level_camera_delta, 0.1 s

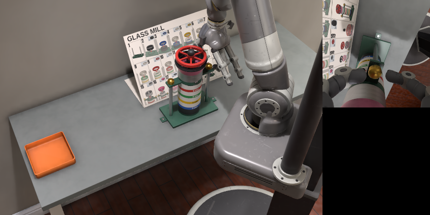R 164 1028 1183, -5 100 -4, 65 0 -76, 32, tips 0 -29 158, 30 125 156, 0 26 160, -30 125 156. Base. Camera 1235, -1 73 68, 100 2 0

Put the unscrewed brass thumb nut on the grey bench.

R498502499504498495499t500500500i500500500m500500500r500500500 B500500500
